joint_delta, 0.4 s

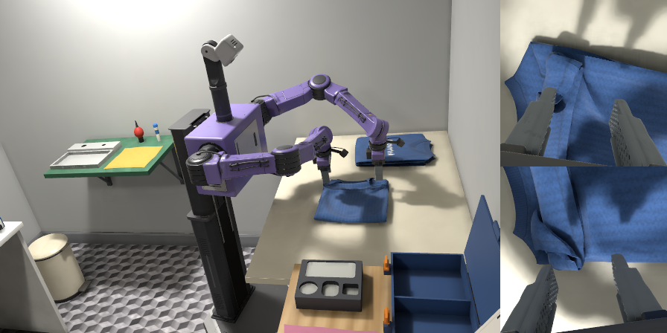R joints 91 -12 78 81 73 77 61, 356 216 103, -3 22 -97, 17 -96 -23, 54. L joints 106 40 56 85 -53 -87 -106, 565 261 103, -2 9 -100, 17 -98 -9, 54. Torso joints 738. Base. Camera 904 -1408 1068, -43 78 -45, 90 40 -17

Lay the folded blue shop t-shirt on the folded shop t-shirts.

R515599480601491499501500 L471404517454515502550500 B500500500
